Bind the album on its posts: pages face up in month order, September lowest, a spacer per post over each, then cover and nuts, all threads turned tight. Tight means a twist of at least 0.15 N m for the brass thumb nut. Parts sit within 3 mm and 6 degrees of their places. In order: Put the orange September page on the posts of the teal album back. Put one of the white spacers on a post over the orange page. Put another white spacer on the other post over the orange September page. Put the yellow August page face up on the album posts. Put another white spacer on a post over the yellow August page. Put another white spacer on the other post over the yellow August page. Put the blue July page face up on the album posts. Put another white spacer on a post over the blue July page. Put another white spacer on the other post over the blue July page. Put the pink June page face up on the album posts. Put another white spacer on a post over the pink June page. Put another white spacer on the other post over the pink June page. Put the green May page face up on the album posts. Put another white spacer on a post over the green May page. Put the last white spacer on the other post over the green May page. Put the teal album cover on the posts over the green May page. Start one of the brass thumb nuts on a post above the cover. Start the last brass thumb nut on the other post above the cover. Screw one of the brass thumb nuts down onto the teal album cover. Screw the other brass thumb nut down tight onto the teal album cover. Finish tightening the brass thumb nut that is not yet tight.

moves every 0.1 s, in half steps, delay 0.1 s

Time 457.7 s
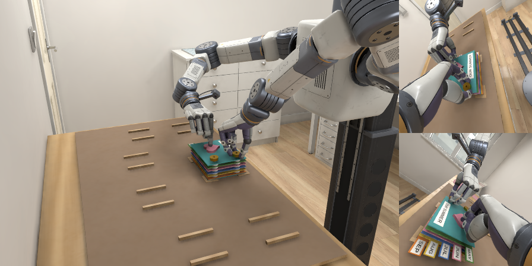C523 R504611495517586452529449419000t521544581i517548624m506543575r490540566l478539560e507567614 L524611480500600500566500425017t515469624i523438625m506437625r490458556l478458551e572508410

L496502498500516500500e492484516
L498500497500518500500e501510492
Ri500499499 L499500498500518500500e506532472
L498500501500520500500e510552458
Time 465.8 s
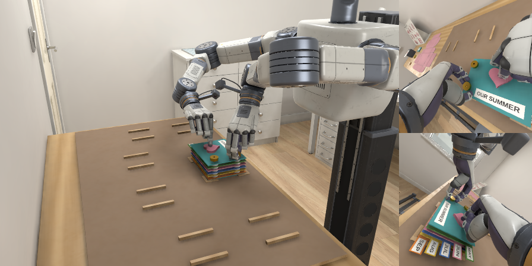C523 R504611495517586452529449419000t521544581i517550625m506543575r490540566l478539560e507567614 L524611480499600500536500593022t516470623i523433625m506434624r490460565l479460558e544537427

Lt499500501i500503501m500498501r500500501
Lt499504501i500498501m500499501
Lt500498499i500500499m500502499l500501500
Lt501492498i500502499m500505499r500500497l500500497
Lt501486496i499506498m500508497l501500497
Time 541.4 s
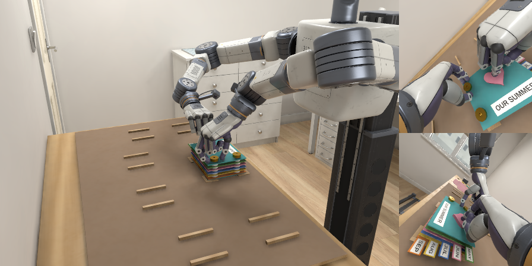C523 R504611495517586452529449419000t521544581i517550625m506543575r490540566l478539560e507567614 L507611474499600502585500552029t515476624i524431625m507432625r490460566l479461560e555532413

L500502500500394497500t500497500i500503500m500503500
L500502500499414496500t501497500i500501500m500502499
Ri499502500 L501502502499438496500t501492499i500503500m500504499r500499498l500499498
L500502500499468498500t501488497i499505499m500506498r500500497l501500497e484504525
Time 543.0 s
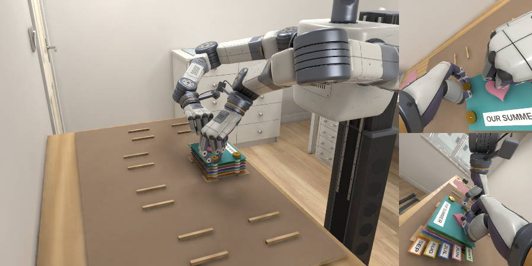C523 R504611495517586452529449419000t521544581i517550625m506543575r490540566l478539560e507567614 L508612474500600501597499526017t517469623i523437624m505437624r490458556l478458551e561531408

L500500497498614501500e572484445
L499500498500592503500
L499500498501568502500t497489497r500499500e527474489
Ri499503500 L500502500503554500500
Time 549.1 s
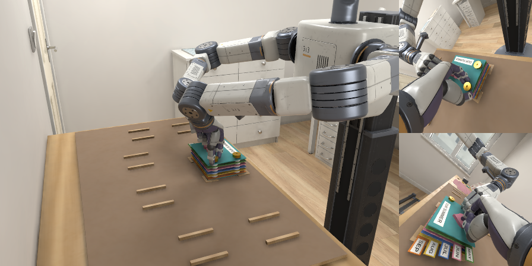C523 R504611495517586452529449419000t521544581i517551625m506543575r490540566l478539560e507567614 L508611473500600500502500400027t515474624i524433625m507431625r490458559l478459553e564544402

L500502500503408500500e549448471
L500502500500416500500r500501500
L500500500500432500500
L501500502500452500500
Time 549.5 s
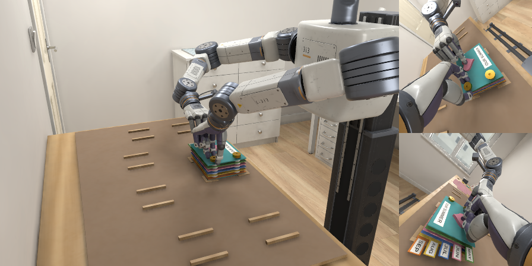C523 R504611495517586452529449419000t521544581i517551625m506543575r490540566l478539560e507567614 L507611473500600501551501414027t515474624i524433625m507431625r490459559l479459554e572531399

L500502503500466500500e493436526
L498502501500470500500e486424540
Ri500502500 L497502500500470500500
L499502498499470498500e484428554
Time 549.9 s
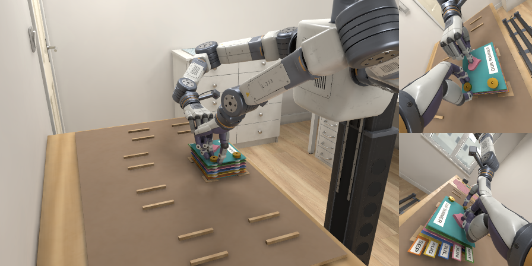C523 R504611495517586452529449419000t521544581i517551625m506543575r490540566l478539560e507567614 L507611474499600501571501430027t515474624i524433625m507431625r490459559l479459554e569515407

L503502500500470497500e494468525
L503502500502468499500m499500500
L500502500502452499500
L498502497499434498500
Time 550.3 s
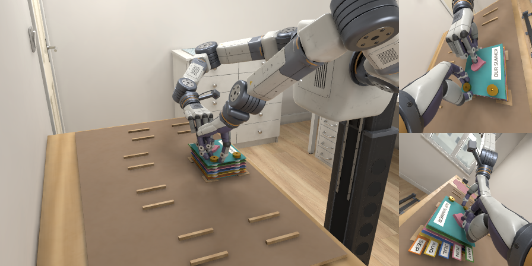C523 R504611495517586452529449419000t521544581i517551625m506543575r490540566l478539560e507567614 L508611474500600501586500448027t515474624i524433625m506431625r490459559l479459554e570517406

L495502497500420500500e484556487
L496502501500404500500
Ri499503500 L497502502500390500500e437522546
L498502504498386501500t504498500m501500500
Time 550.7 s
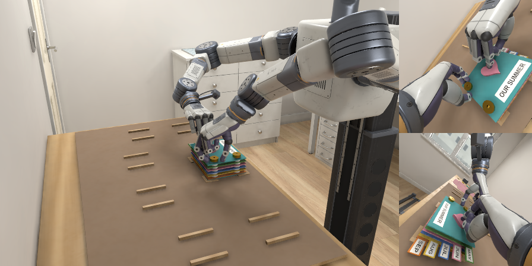C523 R504611495517586452529449419000t521544581i517550625m506543575r490540566l478539560e507567614 L507611473499600501597500522027t514475624i524433625m506431625r490459559l479459554e563526408

Ri499503500 L500502503497384500500e420512582
Ri499503500 L500502503497384500500t502499500
L498502501497392500500i500499500e439522577
L501504502497414500500t501500500
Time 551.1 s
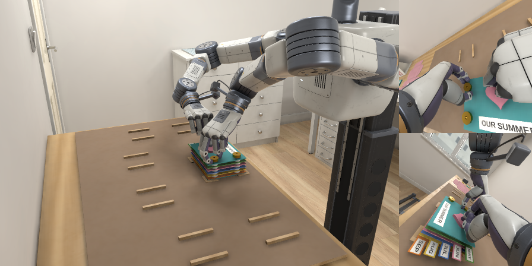C523 R504611495517586452529449419000t521544581i517550625m506543575r490540566l478539560e507566614 L507611474498600500559501580026t515474624i524433625m507431625r490459559l479459554e549529423

L501504502499440498500
L500502500499468498500t501501500
L500502500499486498500
hold
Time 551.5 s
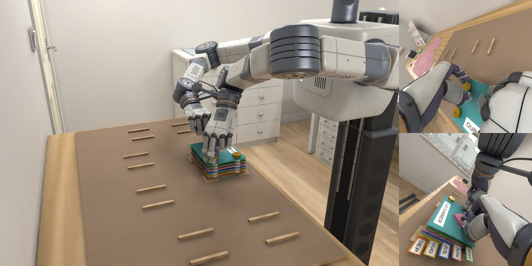C523 R504611495517586452529449419000t521544581i517550625m506543575r490540566l478539560e507567614 L507611474498600498534502594027t515474624i524432625m507431625r490459559l479459554e545532428

Lt501501500
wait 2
Lt501502501
L500504500t500498501i500504501m499506500r500501507l500502506
Lt499500501i500501501m499501500
Lt500492498i499503499m499505498r500500503l500501503
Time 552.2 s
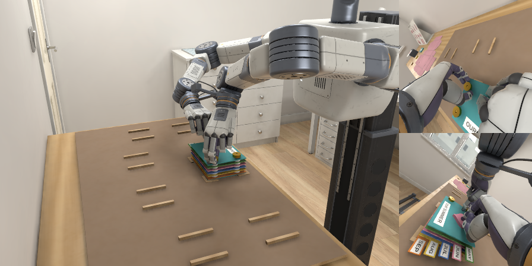C523 R504611495517586452529449419000t521544581i517550625m506543575r490540566l478539560e507567614 L508611474499600498534502594023t516472624i524434626m506434625r490460565l478461558e545532428

Lt501482495i499508498m500508497r500500498l501499498
L499504498t502475491i499512496m500512495r500500497
Lt502479493i499511497m500510497r500500497l501499497
L499502498500502500500t502479493i498511497m500510497r500500497
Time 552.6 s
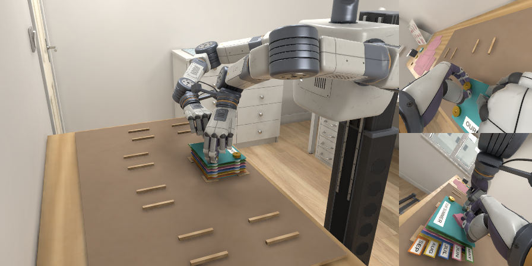C523 R504611495517586452529449419000t521544581i517550625m506543575r490540566l478539560e507567614 L508611474499600499534502594016t516467623i524436625m506437624r490460562l479460556e545532428

L499502498500508500500r500500497l500500498
L499502498500514500500t502479492m500510496r500500497l500500498
L499502498500522500500l500500498
L499502498500528500500i498511496r500499497l500499498e512486486
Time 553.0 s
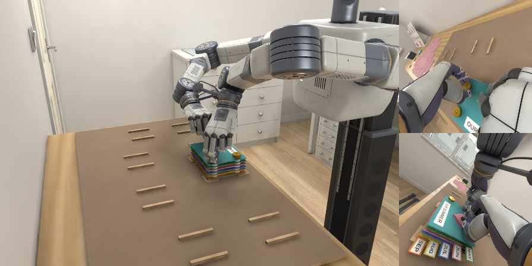C523 R504611495517586452529449419000t521544581i517550625m506543575r490540566l478539560e507567614 L508611474499600499540502591015t517467623i524436625m506437624r490460559l479460554e546532427

L499502498500532500500
L497502500500532500500
L499502498500532500500t500479492r499499499l500499499
L499502498500532500500
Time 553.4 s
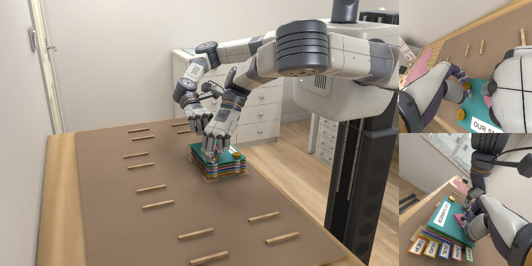C523 R504611495517586452529449419000t521544581i517550625m506543575r490540566l478539560e507567614 L508611474498600499562502579015t517467623i523436625m506437624r490459557l478459552e549529423

L497502500500532500500
L497502500500532500500r500499499l500500499e516490482
L497502500500532500500
Ri499503500 L498502501498532501500
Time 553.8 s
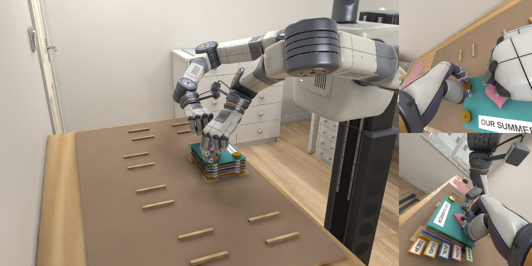C523 R504611495517586452529449419000t521544581i517550625m506543575r490540566l478539560e507567614 L508611474498600499577502564015t517467623i523436625m506437624r490458556l478458551e552528419

L498502501501532502500
L497502500501532502500
L497502500500532500500e521494475
L498502501500532500500
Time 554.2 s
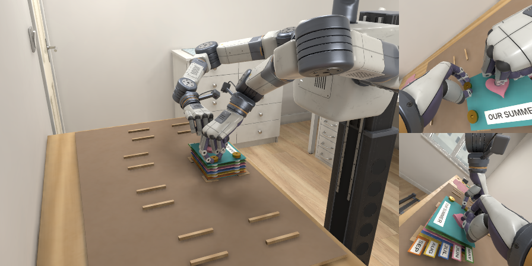C523 R504611495517586452529449419000t521544581i517550625m506543575r490540566l478539560e507567614 L508611474497600500591502542015t517467623i523436625m506437624r490457556l478458551e557527414

L498502501500532500500
L498502501500532500500
Ri499503500 L498502501500532500500t499480492e521494481
L498502501500532500500
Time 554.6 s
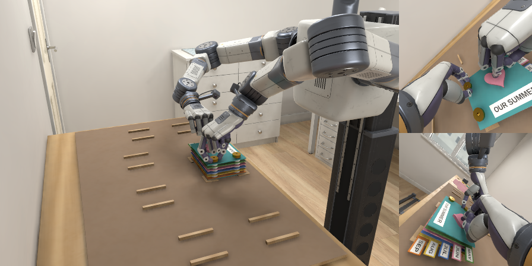C523 R504611495517586452529449419000t521544581i517550625m506543575r490540566l478539560e507567614 L508611474497600500597502523015t517467623i523436625m506437624r490457556l478458551e561526409

Ri499504500 L498502501500532500500
L498502501501528502500
L498502501501522502500
L498502501500516500500
